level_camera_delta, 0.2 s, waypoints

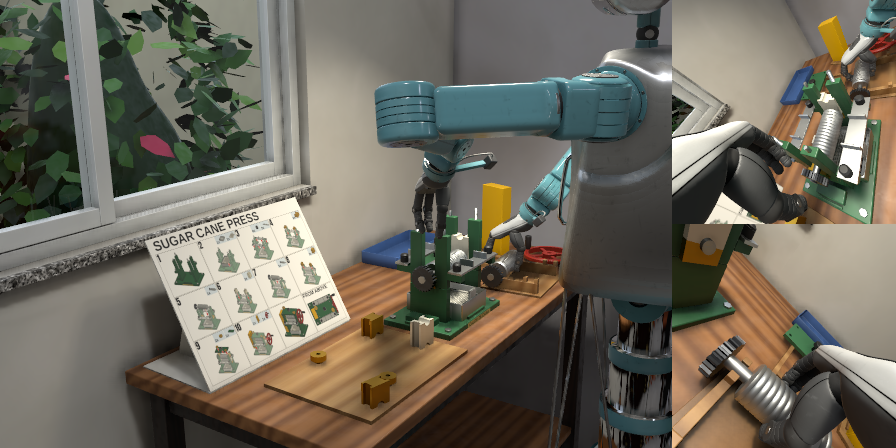R 408 605 1817, 0 100 0, -85 0 53, 42, tips 15 16 124, 20 73 125, 4 73 126. L 187 415 1489, 2 100 -3, 34 -4 -94, 39, tips 15 -20 125, 21 -74 126, 4 -74 125. Base. Camera 647, -1 26 97, 100 2 0

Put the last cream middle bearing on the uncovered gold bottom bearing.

R502500499500501500485t505539488i500472491m501483495 L483541469499481500499t500500500i500500500m500500500 B500500500
